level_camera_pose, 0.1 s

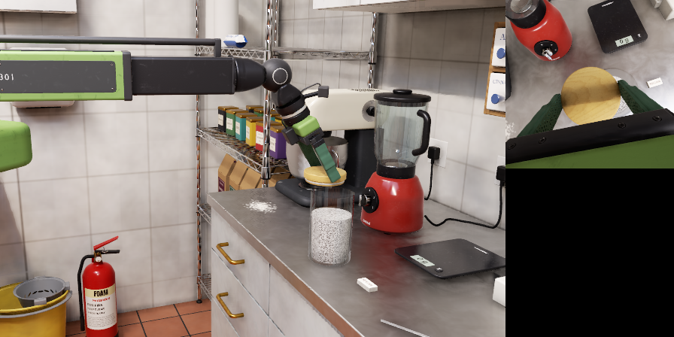R 174 298 1207, 48 87 14, 27 0 -96, 98. Camera 504, 0 24 97, 100 -2 0
R544574552548587514527500404098

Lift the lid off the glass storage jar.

R538574566547587517534500406088
